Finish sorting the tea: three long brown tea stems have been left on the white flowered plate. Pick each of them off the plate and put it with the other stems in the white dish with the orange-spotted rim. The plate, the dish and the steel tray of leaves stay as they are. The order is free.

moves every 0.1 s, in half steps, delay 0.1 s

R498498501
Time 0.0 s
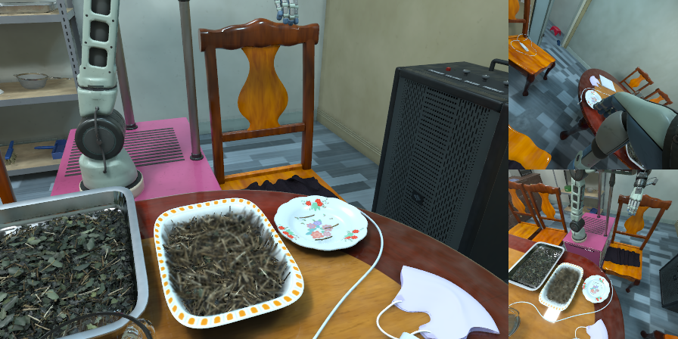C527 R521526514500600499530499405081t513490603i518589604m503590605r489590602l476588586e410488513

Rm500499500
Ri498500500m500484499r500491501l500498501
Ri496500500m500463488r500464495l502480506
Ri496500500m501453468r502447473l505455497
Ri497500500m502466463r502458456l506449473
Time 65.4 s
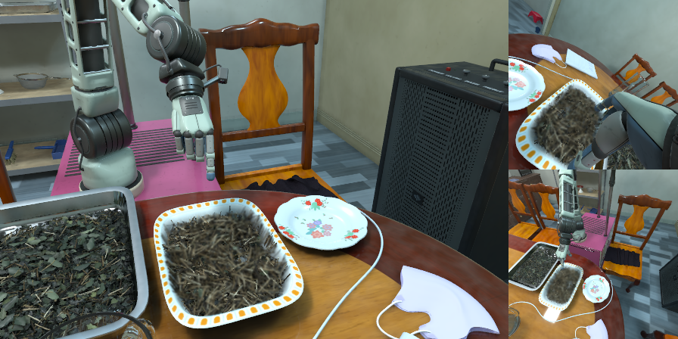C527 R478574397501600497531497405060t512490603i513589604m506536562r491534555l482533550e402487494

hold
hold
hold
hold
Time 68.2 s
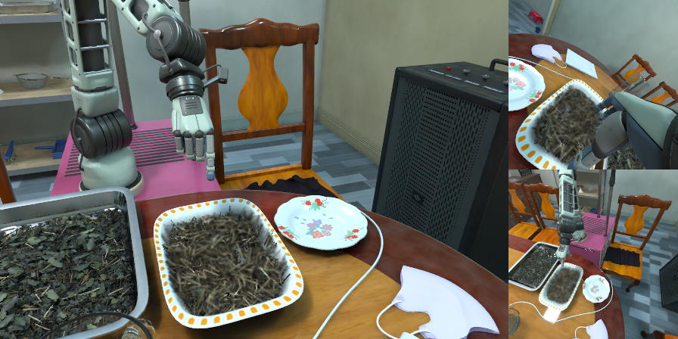C527 R478574397501600497531497405060t512490603i513589604m506536562r491534555l482533550e402487494

hold
hold
hold
hold
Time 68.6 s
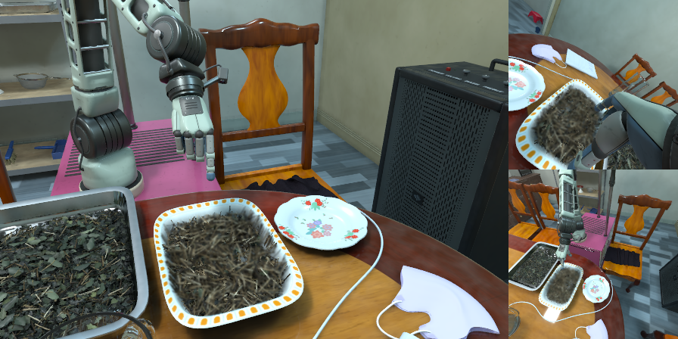C527 R478574397501600497531497405060t512490603i513589604m506536562r491534555l482533550e402487494

hold
hold
hold
hold
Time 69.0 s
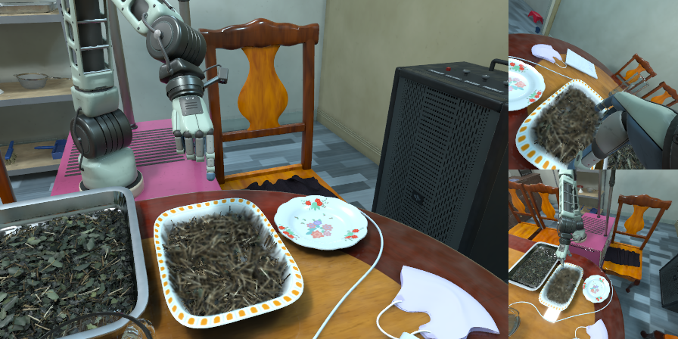C527 R478574397501600497531497405060t512490603i513589604m506536562r491534555l482533550e402487494

hold
hold
hold
hold
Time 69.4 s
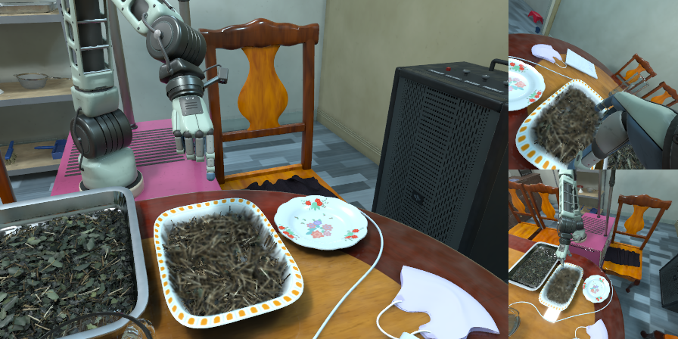C527 R478574397501600497531497405060t512490603i513589604m506536562r491534555l482533550e402487494

hold
hold
hold
hold
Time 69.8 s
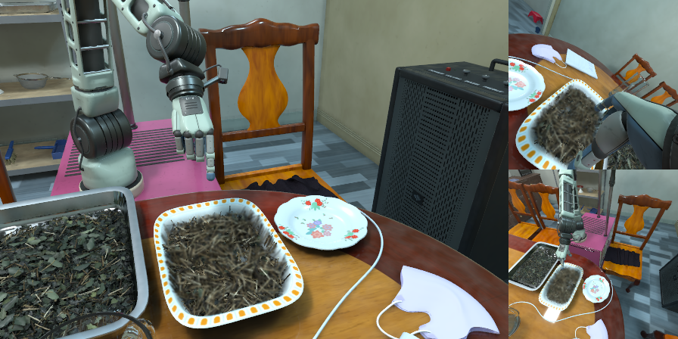C527 R478574397501600497531497405060t512490603i513589604m506536562r491534555l482533550e402487494

hold
hold
hold
hold
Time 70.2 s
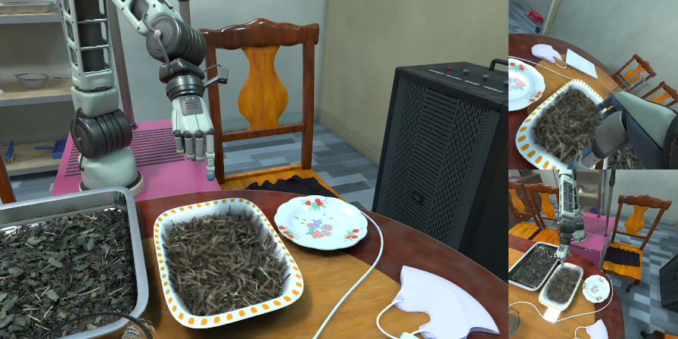C527 R478574397501600497531497405060t512490603i513589604m506536562r491534555l482533550e402487494

hold
hold
hold
hold
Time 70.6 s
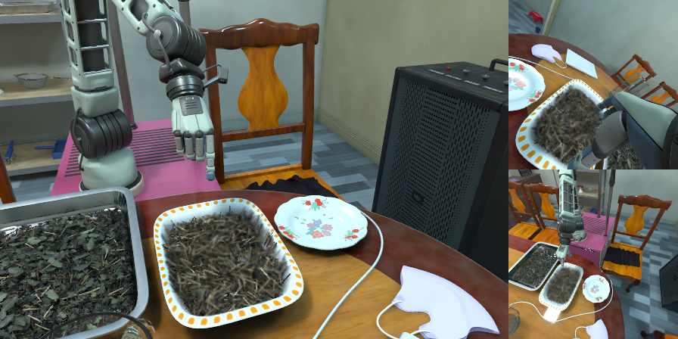C527 R478574397501600497531497405060t512490603i513589604m506536562r491534555l482533550e402487494

hold
hold
hold
hold
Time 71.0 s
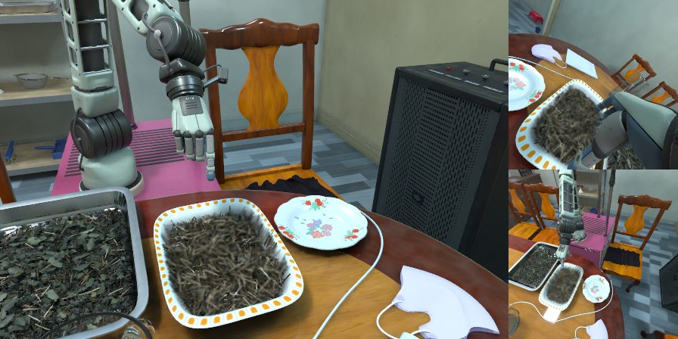C527 R478574397501600497531497405060t512490603i513589604m506536562r491534555l482533550e402487494

hold
hold
hold
hold
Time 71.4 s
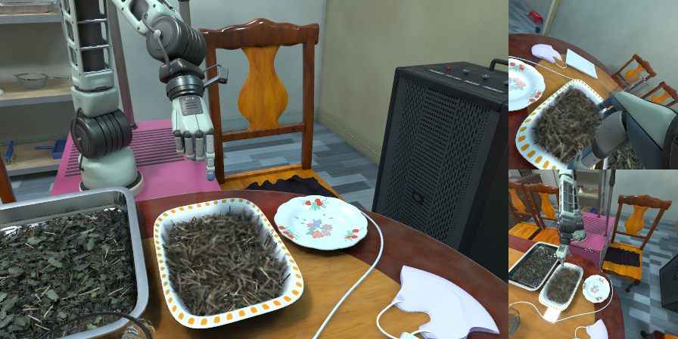C527 R478574397501600497531497405060t512490603i513589604m506536562r491534555l482533550e402487494

done
